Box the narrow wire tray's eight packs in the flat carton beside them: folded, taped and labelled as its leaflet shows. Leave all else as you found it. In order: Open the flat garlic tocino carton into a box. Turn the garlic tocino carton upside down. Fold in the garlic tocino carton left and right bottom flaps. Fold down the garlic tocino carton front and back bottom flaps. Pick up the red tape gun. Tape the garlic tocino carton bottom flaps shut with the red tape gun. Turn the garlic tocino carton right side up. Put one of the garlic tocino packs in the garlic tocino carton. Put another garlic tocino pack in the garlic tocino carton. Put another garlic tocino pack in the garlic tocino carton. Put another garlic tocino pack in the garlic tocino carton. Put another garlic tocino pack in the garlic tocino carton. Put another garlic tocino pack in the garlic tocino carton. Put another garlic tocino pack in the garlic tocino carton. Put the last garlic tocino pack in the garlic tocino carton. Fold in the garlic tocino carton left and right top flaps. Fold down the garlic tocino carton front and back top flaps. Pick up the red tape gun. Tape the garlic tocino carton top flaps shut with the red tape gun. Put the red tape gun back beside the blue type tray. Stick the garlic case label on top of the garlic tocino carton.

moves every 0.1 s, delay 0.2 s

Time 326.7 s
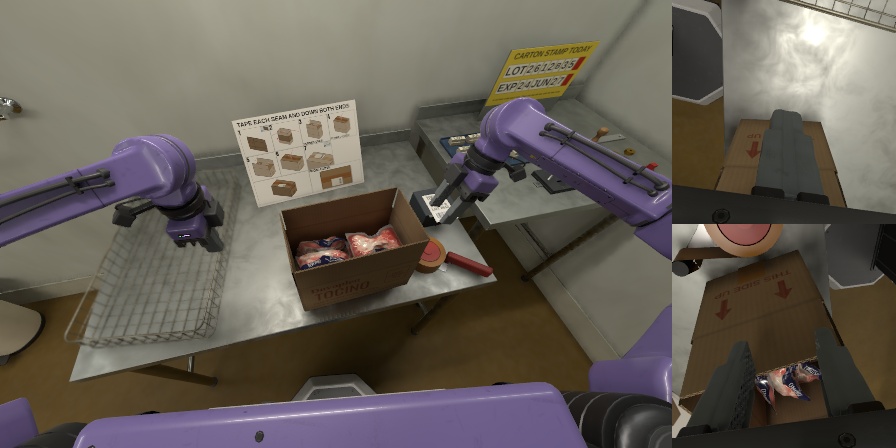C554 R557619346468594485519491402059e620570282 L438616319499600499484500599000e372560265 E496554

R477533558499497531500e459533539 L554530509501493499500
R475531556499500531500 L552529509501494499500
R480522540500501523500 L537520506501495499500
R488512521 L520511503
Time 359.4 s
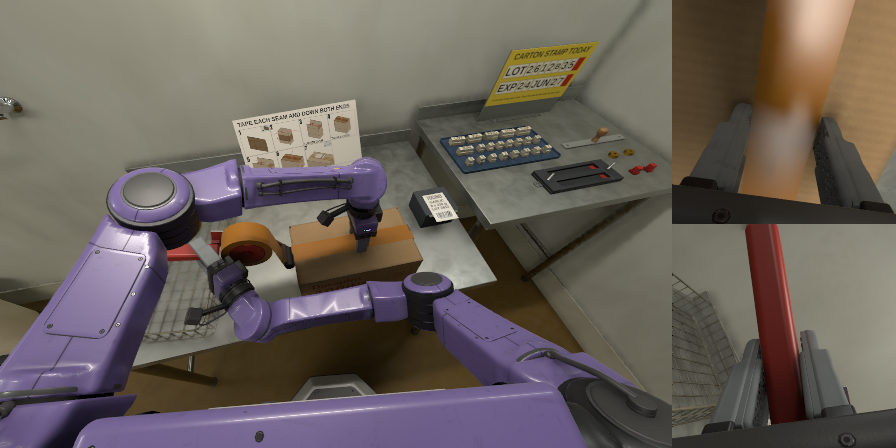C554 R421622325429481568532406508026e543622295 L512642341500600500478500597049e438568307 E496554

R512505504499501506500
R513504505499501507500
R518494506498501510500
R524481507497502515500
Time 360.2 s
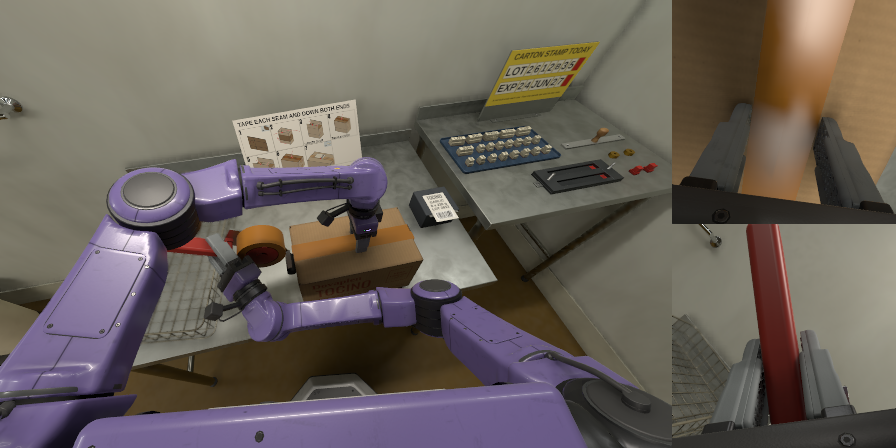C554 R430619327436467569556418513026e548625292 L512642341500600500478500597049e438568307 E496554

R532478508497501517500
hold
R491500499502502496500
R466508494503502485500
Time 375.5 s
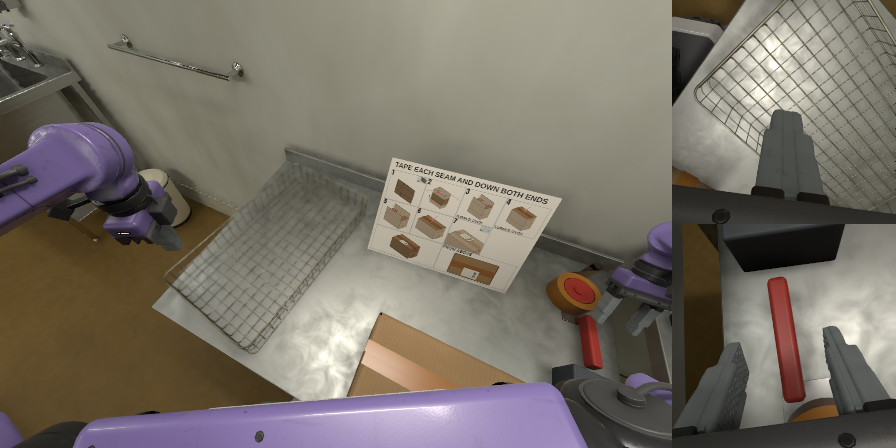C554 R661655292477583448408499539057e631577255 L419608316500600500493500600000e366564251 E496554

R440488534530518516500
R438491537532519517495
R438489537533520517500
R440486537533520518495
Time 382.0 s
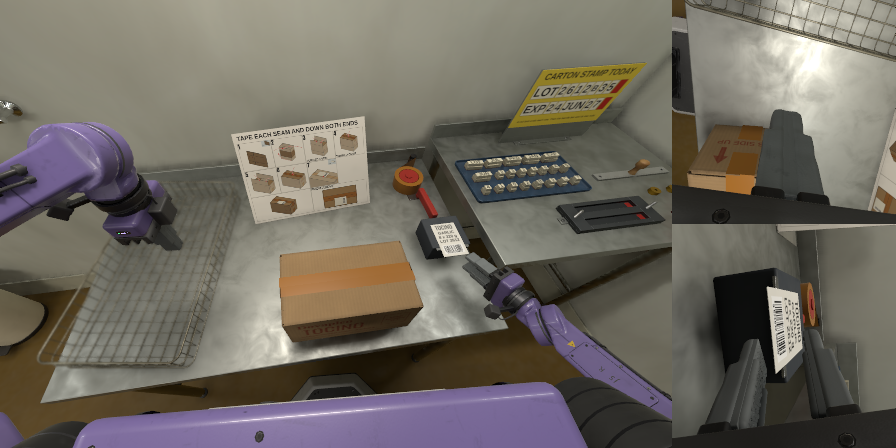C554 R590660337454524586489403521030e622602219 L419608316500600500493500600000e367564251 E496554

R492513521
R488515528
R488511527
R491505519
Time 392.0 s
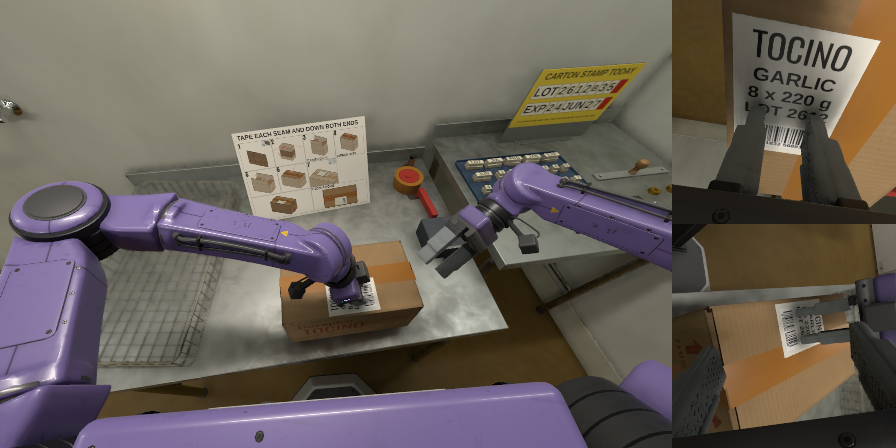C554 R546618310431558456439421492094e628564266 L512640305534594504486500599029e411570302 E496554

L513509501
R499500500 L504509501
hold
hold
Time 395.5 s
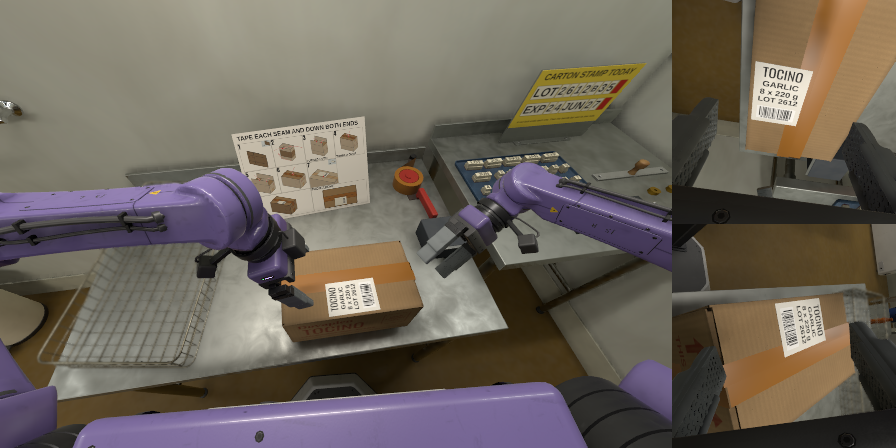C554 R546618311431558456439421492094e628565267 L484609301534594504486500599094e383558281 E496554

hold
hold
hold
hold
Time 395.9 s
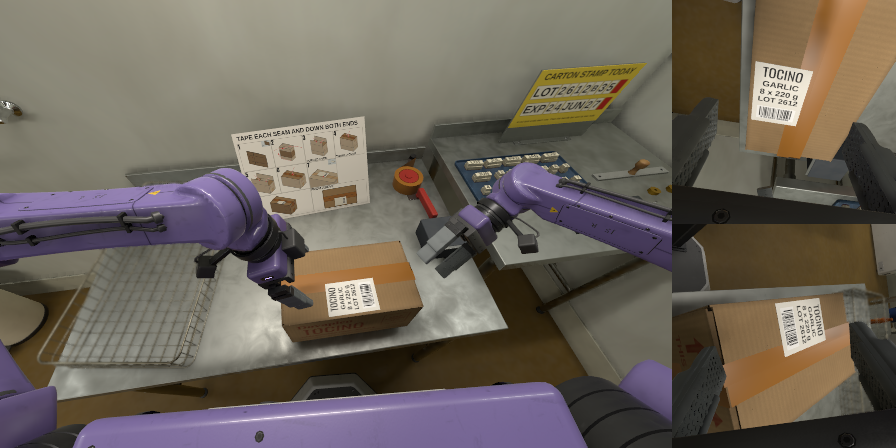C554 R546618311431557456439421492094e628564267 L483609301534594504486500599094e383558281 E496554

hold
hold
hold
hold
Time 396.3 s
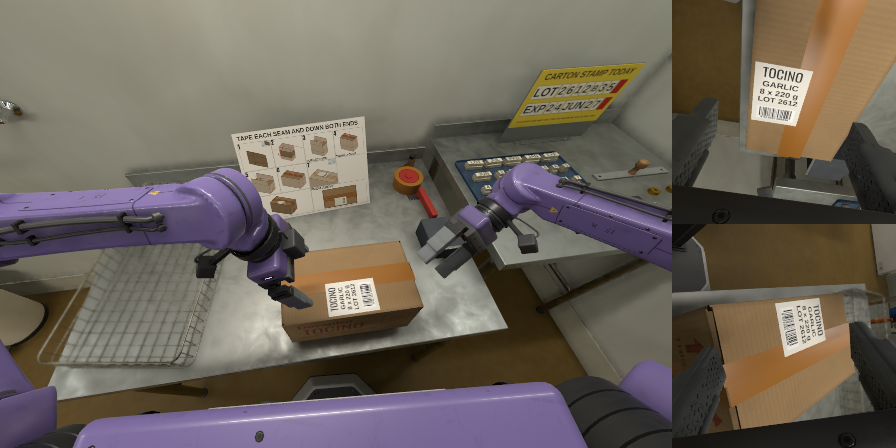C554 R546618311431557456439421492094e628564266 L483609301534594504486500599094e383558281 E496554

done
